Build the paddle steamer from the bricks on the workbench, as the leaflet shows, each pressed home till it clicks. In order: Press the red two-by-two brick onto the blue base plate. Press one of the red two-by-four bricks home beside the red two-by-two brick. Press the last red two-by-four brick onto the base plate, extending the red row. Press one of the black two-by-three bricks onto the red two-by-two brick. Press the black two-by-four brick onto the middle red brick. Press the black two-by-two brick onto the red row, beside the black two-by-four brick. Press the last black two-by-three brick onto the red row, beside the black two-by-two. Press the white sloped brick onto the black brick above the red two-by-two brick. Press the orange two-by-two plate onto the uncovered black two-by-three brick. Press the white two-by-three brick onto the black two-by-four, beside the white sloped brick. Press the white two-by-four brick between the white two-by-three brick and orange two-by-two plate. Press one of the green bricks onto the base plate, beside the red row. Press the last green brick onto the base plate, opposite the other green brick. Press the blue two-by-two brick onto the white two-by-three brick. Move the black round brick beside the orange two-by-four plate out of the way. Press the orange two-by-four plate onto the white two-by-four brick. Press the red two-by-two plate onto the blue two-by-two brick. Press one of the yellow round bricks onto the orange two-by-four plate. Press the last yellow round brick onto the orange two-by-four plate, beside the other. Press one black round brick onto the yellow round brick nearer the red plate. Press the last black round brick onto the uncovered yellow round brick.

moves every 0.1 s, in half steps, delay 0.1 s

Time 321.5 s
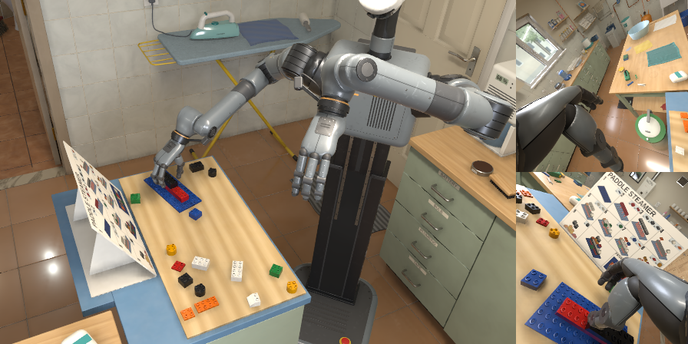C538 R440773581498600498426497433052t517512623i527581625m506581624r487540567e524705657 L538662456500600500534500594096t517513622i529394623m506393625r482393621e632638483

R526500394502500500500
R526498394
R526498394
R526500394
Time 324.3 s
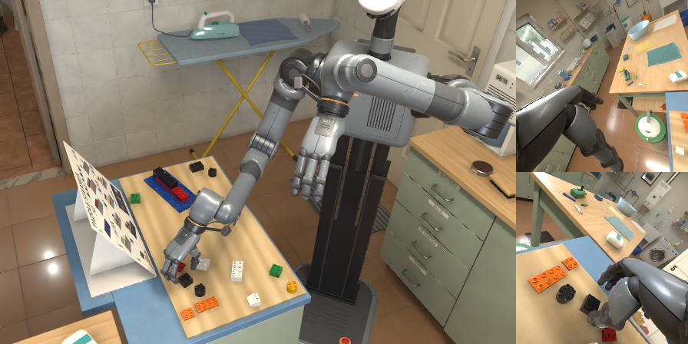C538 R461782490501600499426500432052t517512623i527581625m506581624r487540567e520739587 L538663455500600500534500594096t517513622i529394623m506393625r482393621e632638483

hold
R502510502500498500500t500503500i500497500m500498500
R505520503t500505500i500495500m500495500
R505528503t500505500
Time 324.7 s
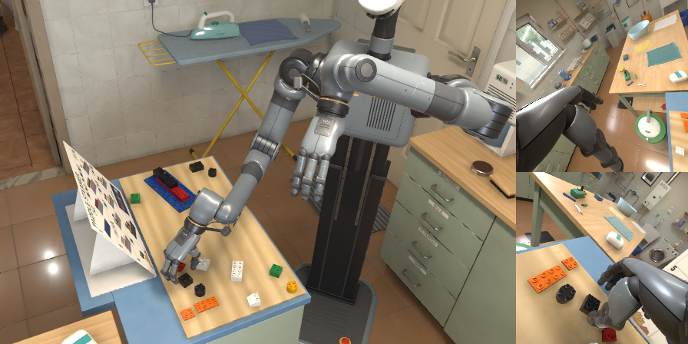C538 R461783490501600500427500432051t517513623i527580625m506581624r487540567e520739587 L538663455500600500534500594096t517513622i529394623m506393625r482393621e633638483

R502532502t500505500i500495500m500496500
R502528502500498500500t500504500i500495500m500496500
R500518502t500504500i500495500m500496500
R500508500t500503500i500495500m500496500
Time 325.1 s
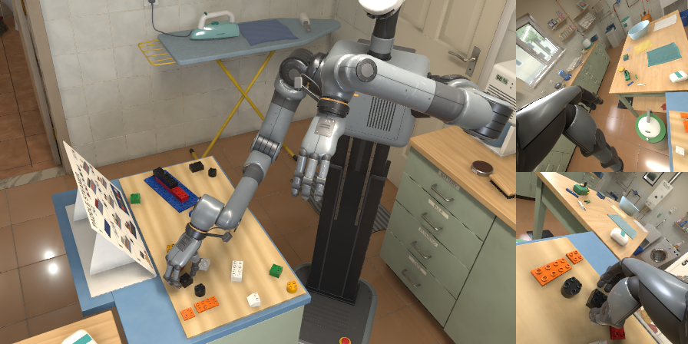C538 R462789491501600500427500431040t517519623i526574625m506575624r487540567e521739587 L538663455500600500534500594096t517513622i529394623m506393625r482393621e633638483

R500502500t500504500i500495500m500496500
Ri500495500m500496500
Rt500504500i499495500m500496500
Rt500499500i500499500m500496500
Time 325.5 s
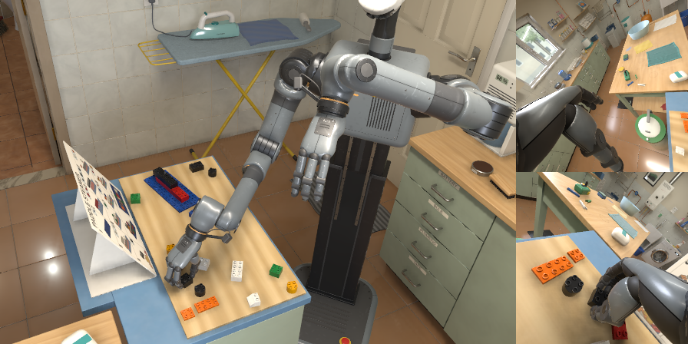C538 R462790491501600500428500431031t517522624i525568625m506570624r487540567e521739587 L538663455500600500534500594096t517513622i529394623m506393625r482393621e633638483

Rm500496501
Rt500506499i500495499m500499500
Rt502520495i499489497m500494497r500500498
Rt503531490i499484495m500489494r500500497
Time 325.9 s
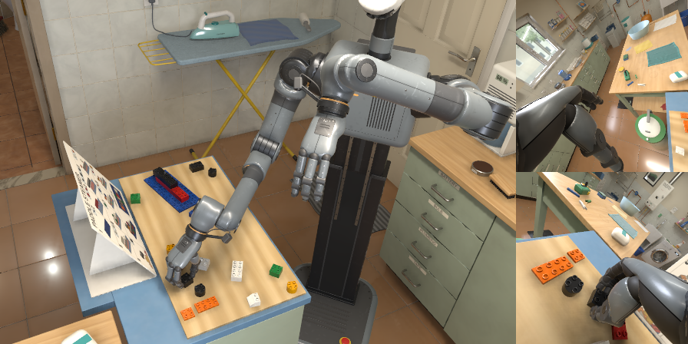C538 R462790491501600500428500431029t517522624i525566625m506567625r487540567e521739587 L538663455500600500534500594096t517513622i529394623m506393625r482393621e633638483

Rt504533489i499483494m500487494
Ri499482494m500486495r500500497
Rr500500497
R500498500
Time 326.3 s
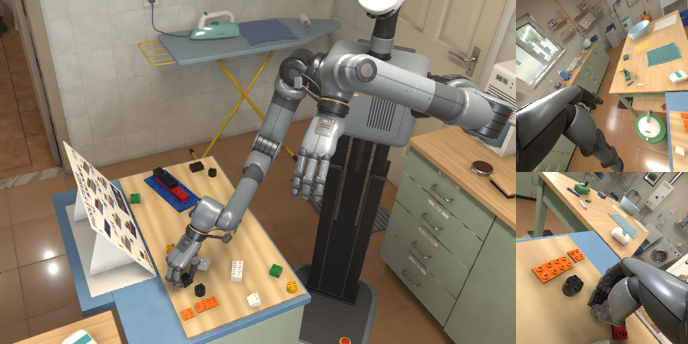C538 R462790491501600500428500431026t516524623i525566625m506567624r487540563e521739587 L538663455500600500534500594096t517513622i529394623m506393625r482393621e633638483

R500492500r500500497
R500482502
R499464513
R494452528r500501498
